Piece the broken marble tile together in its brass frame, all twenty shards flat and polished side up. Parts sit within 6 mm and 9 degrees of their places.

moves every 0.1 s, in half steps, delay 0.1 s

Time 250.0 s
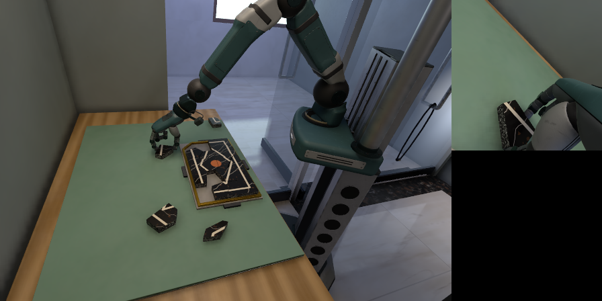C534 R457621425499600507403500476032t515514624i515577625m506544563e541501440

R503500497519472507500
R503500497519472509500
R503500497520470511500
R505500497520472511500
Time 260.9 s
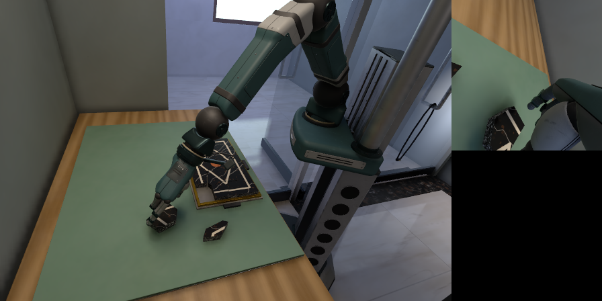C534 R472615351470594516455501411061t515495624i515599625m506544574e549505411

R500510498501496504500
hold
hold
R500504500
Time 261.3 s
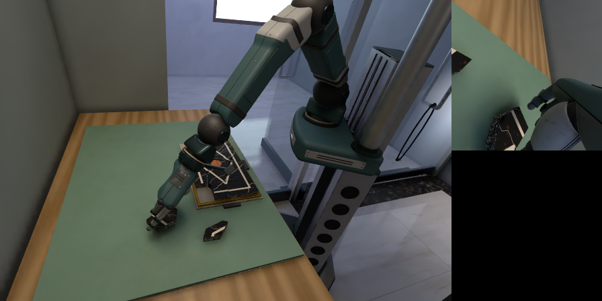C534 R472617350466593516458500409061t515495624i515599625m506544574e548506410

R500510500
R500514500
R500514500t500505500i500495500
R500514500
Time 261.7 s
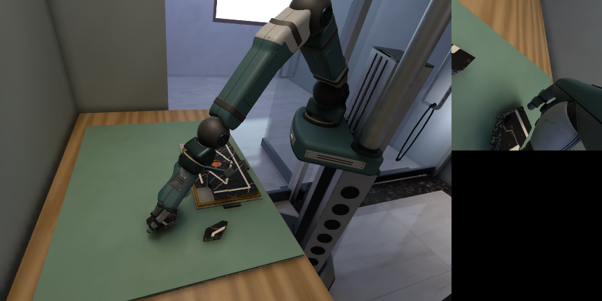C534 R472620350466593516458500409061t515495624i515598625m506544574e547507409

R500512500i500495500
R500508500t500504500i500495500
Rt500504500i500495500
Rt500504500i500495500
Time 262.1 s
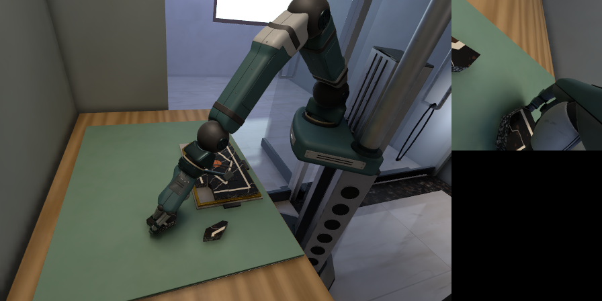C534 R472622350466593516458500409052t516501625i515591625m506544574e546509408

Rt500504500i500495500
Rt499500500i500499500
Rt499504500i500495500m500500499
Rt500509500i501491500m500500497
Rt501511500i501489500
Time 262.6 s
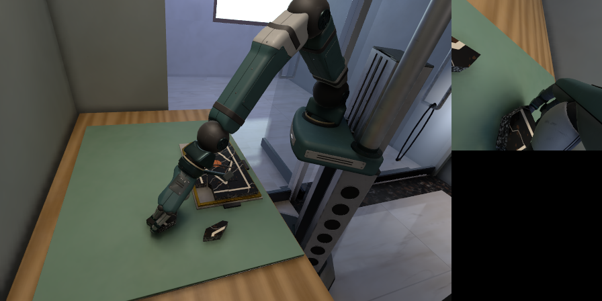C534 R472622350466593516458500409048t515503624i515588625m506544573e546509408

R500498500499502498500m500500497
R498498500494512490500t500512500i500488500m500500497
R496498501490522483500m500500497
R495498503487530478500m500500497
